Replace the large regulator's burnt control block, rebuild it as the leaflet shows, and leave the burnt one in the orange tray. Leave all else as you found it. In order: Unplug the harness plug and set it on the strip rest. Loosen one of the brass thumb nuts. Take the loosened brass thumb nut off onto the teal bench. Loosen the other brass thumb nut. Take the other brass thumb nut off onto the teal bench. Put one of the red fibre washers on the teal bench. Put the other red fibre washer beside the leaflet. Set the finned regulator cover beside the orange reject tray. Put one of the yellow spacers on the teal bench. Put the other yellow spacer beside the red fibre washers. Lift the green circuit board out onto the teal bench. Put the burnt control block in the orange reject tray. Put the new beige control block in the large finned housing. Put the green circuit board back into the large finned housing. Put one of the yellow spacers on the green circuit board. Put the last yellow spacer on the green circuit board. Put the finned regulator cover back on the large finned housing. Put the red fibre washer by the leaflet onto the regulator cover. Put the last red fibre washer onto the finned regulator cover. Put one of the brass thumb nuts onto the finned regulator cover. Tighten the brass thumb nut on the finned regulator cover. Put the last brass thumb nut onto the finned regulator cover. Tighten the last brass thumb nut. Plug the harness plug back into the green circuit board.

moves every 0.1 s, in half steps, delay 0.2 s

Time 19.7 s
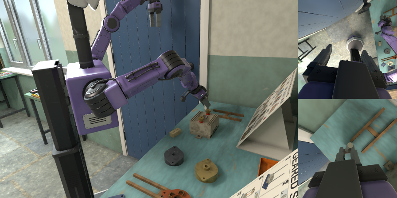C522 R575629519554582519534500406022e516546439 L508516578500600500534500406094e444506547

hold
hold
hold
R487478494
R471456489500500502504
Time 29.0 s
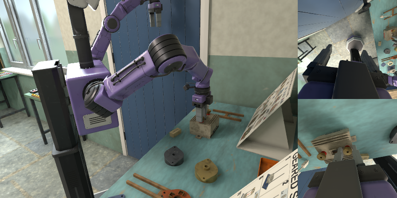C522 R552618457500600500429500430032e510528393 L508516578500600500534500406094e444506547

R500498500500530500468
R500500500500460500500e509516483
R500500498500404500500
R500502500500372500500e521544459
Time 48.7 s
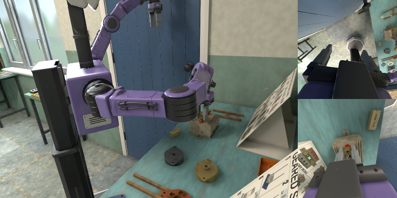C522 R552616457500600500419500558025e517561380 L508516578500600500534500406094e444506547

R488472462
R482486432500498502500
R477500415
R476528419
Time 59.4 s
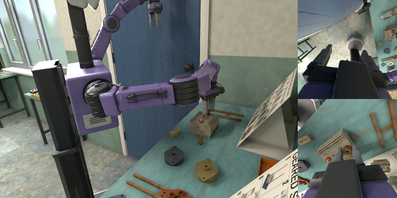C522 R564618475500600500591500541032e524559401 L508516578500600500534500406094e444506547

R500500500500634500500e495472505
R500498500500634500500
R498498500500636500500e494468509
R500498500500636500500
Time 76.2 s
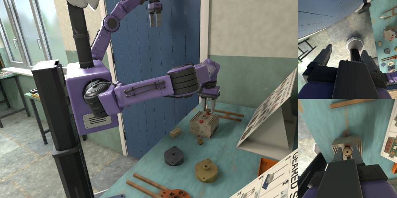C522 R564617475501600500576500436033e523551403 L508516578500600500534500406094e444506547

R500500500500636500500e492468513
R500498500500634500500
R500498498500634500500e490468513
R500498500502634500500
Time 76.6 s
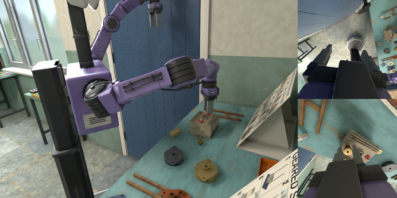C522 R564617475500600500498500400033e521545405 L508516578500600500534500406094e444506547

R500500500502636500500e487468516
R500500500500628500500
R500500500500586500500
R500498500500530500468
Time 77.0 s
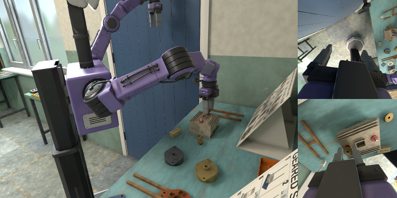C522 R564617475500600500421500439033e519538408 L508516578500600500534500406094e444506547

R498500500500458500500e506514487
R500498500500404500500
R500498500500372500500e514536476
R500498500500364500500
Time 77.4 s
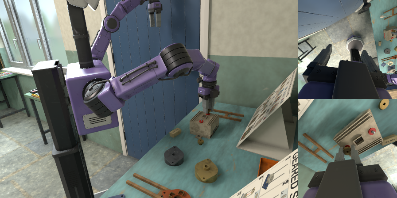C522 R564617475500600500416500446024e518536410 L508516578500600500534500406094e444506547

R500498500500364500500e513540480
R500498500500366500500
R500498500500366500500e510538485
R500500500500366500500
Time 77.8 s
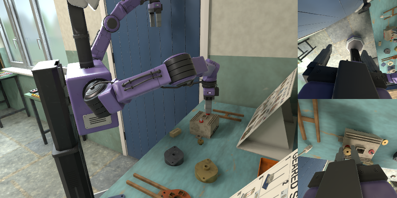C522 R564617475500600500489500401024e520543406 L508516578500600500534500406094e444506547

R500500500500364500500e508534489
R500500500500364500500
R500500500500366500500e507536491
R500500500500366500500
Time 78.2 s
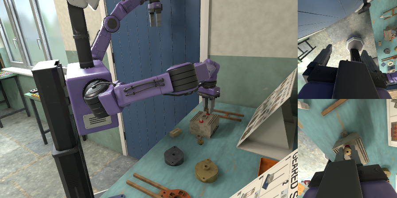C522 R564617475500600500571500429024e522550403 L508516578500600500534500406094e444506547

R500500500500366500500e505534495
R500500500500364500500
R500500500500364500500e505534497
R500500500500364500500
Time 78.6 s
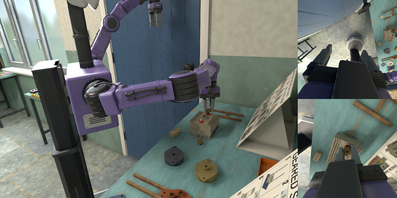C522 R564617475500600500599500511024e523556402 L508516578500600500534500406094e444506547

R500500500500366500500e502534498
R500500500500366500500
R500500500500366500500e502532500
R500500500500364500500
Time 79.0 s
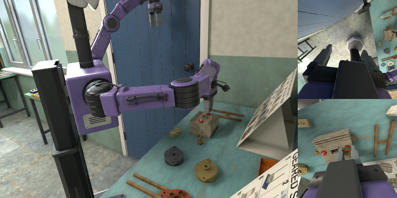C522 R564617475500600500554500584024e524562401 L508516578500600500534500406094e444506547

R500500500500364500500e500532502
R500500500500364500500
R500498500500366500500e499532504
R500494500500374500500
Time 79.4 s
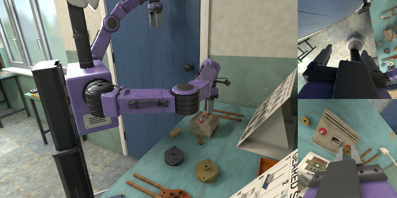C522 R564617475500600500467500594024e524567401 L508516578500600500534500406094e444506547

R500494500500416500500
R500498500500462500500
hold
hold
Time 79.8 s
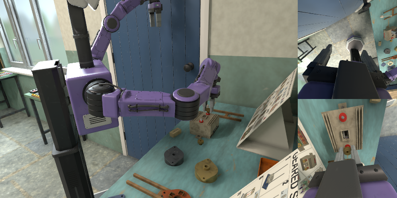C522 R564616475500600500414500551024e524572402 L508516578500600500534500406094e444506547

R500498500500500500500
R500496500500514500500
R500490500500542500500e500490498
R500482500500574498500e500480498
R498476500500602498500e500468498
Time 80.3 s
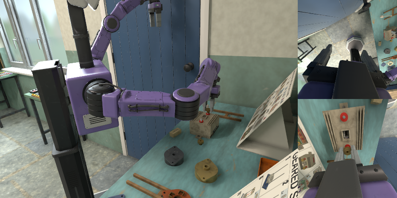C522 R564616475500600500415500552024e524572402 L508516578500600500534500406094e444506547

R497476504500618500500e500460500
R495480507500626500500e499460504
R492486515500628500500e499462508
R489492519500628500500e498464510
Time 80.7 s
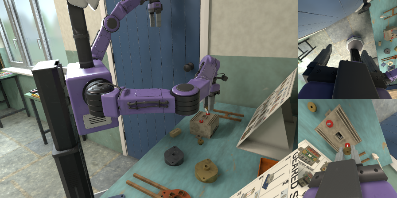C522 R564612475500600500460500592024e524566401 L508516578500600500534500406094e444506547

R488496522500626500500e499464518
R488496524500626500500e497466518
R488498524500626500500e497466520
R486498524502628500500e497468518
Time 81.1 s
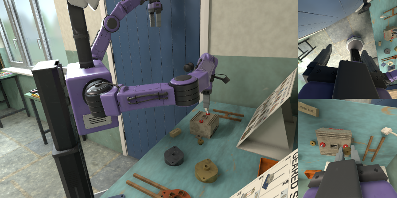C522 R562611478500600500542500591024e524559404 L508516578500600500534500406094e444506547

R486500524500626500500e495466519
R486498524500626500500e494464523
R486498526500626500500e492462525
R486498526500628500500e490464525
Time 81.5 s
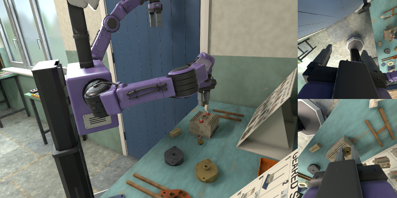C522 R560611483500600500596500529024e523553407 L508516578500600500534500406094e444506547

R486500524500628500500e490464527
R486500524500628500500e488464526
R488500524502626500500e487464528
R488500522502626500500e485464530
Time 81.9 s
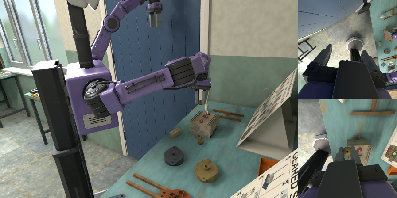C522 R557611488500600499585500448024e522546413 L508516578500600500534500406094e444506547

R489502520500626500500e483466530
R489506519500628500500e483468532
R491510519500622500500e483472532
R491516519500610498500e483476532
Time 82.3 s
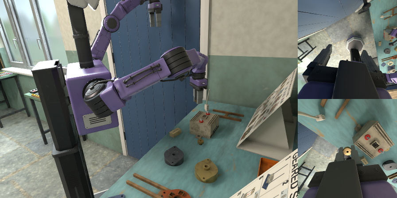C522 R555611492500600500518500402024e519539418 L508516578500600500534500406094e444506547

R491538517500582498500e491494531
R492572515500544500500e504520527
R494596509e513538522
R497598504e515544519
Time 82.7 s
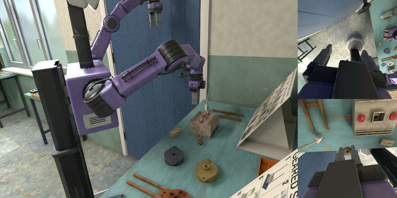C522 R553615496500600500448500414024e516535425 L508516578500600500535500406094e444506547

R500582500e512540512
R498558500
R498534500
hold
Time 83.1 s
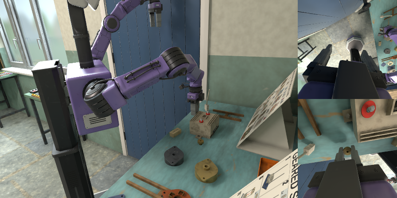C522 R552632497500600499443499418024e518543429 L508516578500600500534500406094e444506547

R500504500500500498515
R500502500500500500512
R500500500500500500500
hold
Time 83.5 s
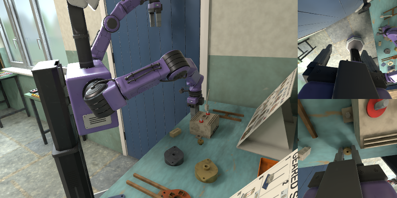C522 R552637497500600500443500418039e519545430 L508516578500600500534500406094e444506547

hold
hold
R500472500500482500500
R500442500500460500500
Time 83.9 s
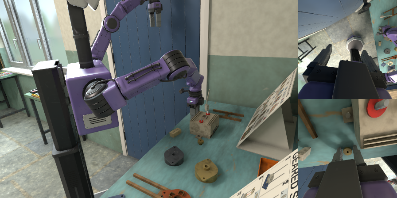C522 R552637497500600500443500418036e519545430 L508516578500600500534500406094e444506547

R500408500500438500500e496472471
R499394496500426500494e497474465
R499402478500418500500e500476451
R499426453500416500500e502482438
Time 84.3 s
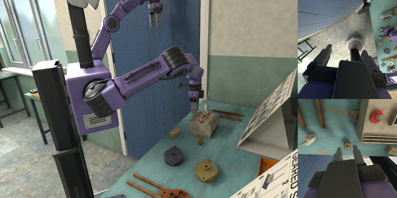C522 R552625497500600500469500405036e518541427 L508516578500600500534500406094e444506547

R498458421498416502500e504494412
R498482394498416502500e503508391
R499496378498414502500e499518378
R497500376500416500500e491524377
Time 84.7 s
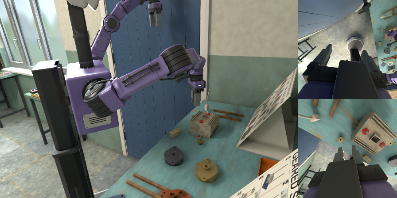C522 R552612487501600500523500403030e519538414 L508516578500600500534500406094e444506547

R496502384500420500500e483528386
R498504398498430500500e480530406
R499512429498450502500
R499520457498472502500
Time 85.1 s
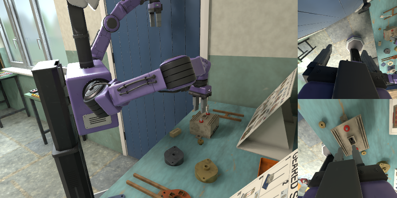C522 R552612464501600501570500429030e517542391 L508516577500600500534500406094e444506547

R499518482498488502500
hold
hold
hold
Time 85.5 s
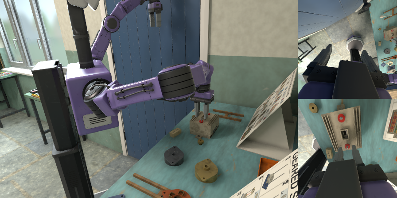C522 R552614457500600500582500443030e515546382 L508516578500600500534500406094e444506547

hold
R500512500
R500526500
R500534500
R500530500
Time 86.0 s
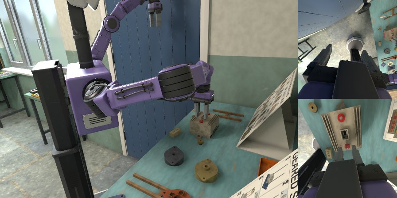C522 R552615457500600500582500443030e515546382 L508516578500600500534500406094e444506547

R498518500
R498508500
hold
hold
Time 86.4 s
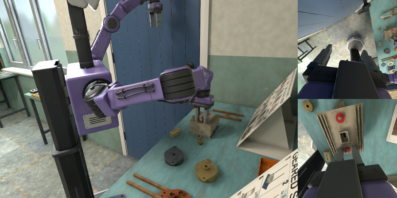C522 R552621457500600500582500443030e516548383 L508516578500600500534500406094e444506547

R500500500500500500470
hold
hold
hold
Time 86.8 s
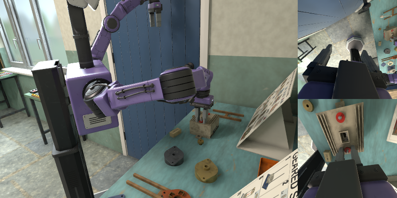C522 R551621457500600500582500443019e516548383 L508516578500600500534500406094e444506547

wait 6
R500482500
R500462500
R500446498e493484495
R504446490e491488491
R513462466e486494475
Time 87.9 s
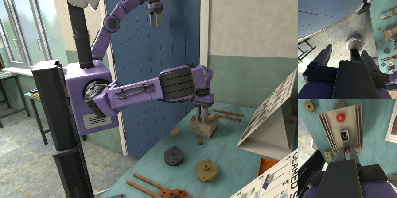C522 R552618457500600500582500443019e515546383 L508516578500600500534500406094e444506547

R526478439e482506461
R536494413e476518448
R542502399e473524443
R539524407
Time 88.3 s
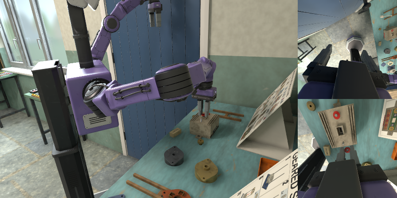C522 R554610451500600500582500443019e513545378 L508516578500600500534500406094e444506547

R530548426
R517582456
R509602481
R503604496e512538504
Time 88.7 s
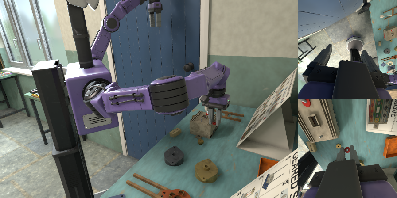C522 R561614434500600500582500443019e508550369 L508516577500600500534500406094e444506547

R500592502
R498568502
R498546502
R500522502
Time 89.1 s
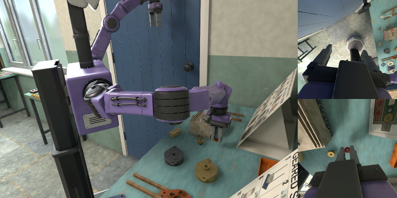C522 R562633431500600500582500443019e510557369 L508516578500600500534500406094e444506547

R500508502500500500514
R500502500500500500511
hold
hold
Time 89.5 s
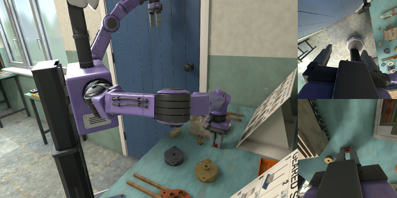C522 R562638431500600500582500443031e511558370 L508516578500600500534500406094e444506547

hold
hold
R500472500
R500442500
R500406500
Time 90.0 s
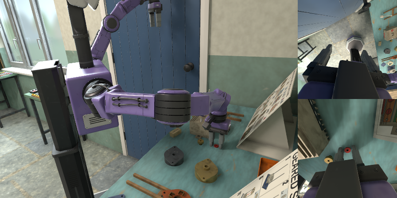C522 R562638431500600500582500443030e511558370 L508516578500600500534500406094e444506547

R499390504e489468494
R500396524e500470510
R503420547e513468530
R503456582e531468560
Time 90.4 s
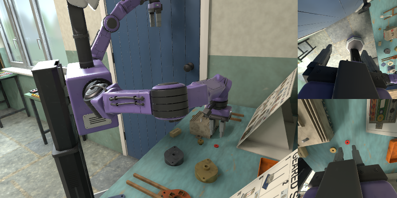C522 R562621432501600500582500443030e509554368 L508516577500600500534500406094e444506547

R505482608e540470581
R505496624e545480598
R506500627e540486604
R505500622e533492602
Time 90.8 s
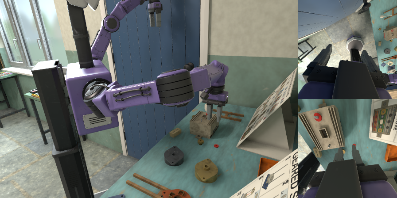C522 R563613448500600500582500443030e514548378 L508516577500600500534500406094e444506547

R505502610e525498597
R503506582e517506572
R504512553e509506546
R503510523e505506519
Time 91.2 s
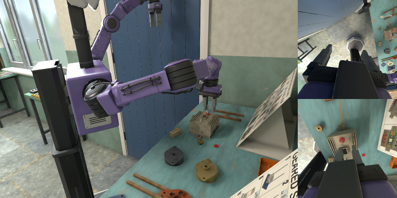C522 R564613470499600499582500443030e520546398 L508516578500600500534500406094e444506547

R501506506
R500500500
hold
hold
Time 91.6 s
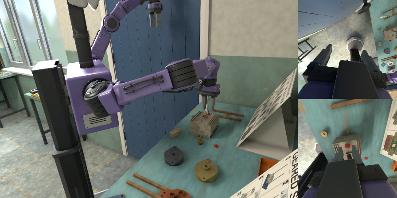C522 R564615475500600500582500443030e521547404 L508516577500600500535500406094e444506547

R500512500
R500526500
R500534500
R500532500
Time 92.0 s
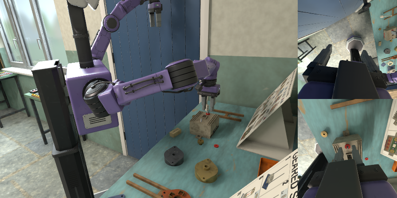C522 R564616475500600500582500443030e522547404 L508516578500600500534500406094e444506547

R500520500
hold
hold
hold
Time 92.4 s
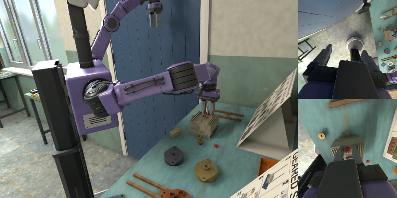C522 R564621475500600500582500443030e522549404 L508516578500600500534500406094e444506547

R500500500500500500470
hold
hold
hold
hold
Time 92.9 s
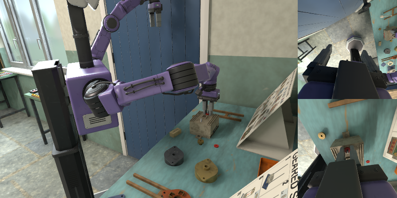C522 R564621475500600500582500443019e522549404 L508516578500600500534500406094e444506547

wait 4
R500498500500504500500
R500482500500520500500
R500464500500538500500
R503450496500550500500e490470498
R506452489500560500500e490472496
R521464469500572500500e490476488
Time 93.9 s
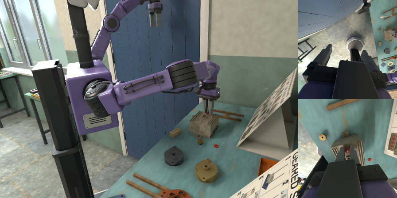C522 R564618475500600500575500433019e522547404 L508516578500600500534500406094e444506547

R537482445500584500500e489480478
R552494425500596500500e490486472
R558500412500606500500e490488472
R561502408500614500500e492490476
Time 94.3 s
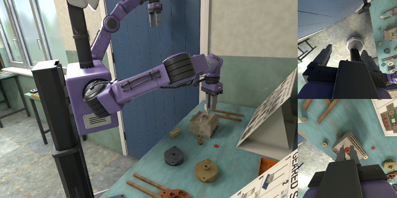C522 R568611470500600500537500407019e520542402 L508516578500600500534500406094e444506547

R558508412500610500500e495496481
R548528429500586500500e500506488
R534552451500558500500e505518495
R518580475498530498500e512532500
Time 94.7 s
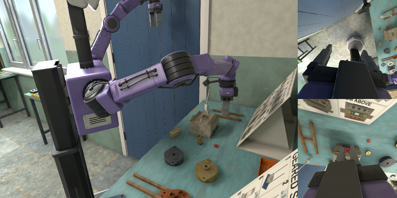C522 R579611453500600500466500406019e518540397 L508516577500600500534500406094e444506547

R508598489
R500598498
R498582500
R500558502
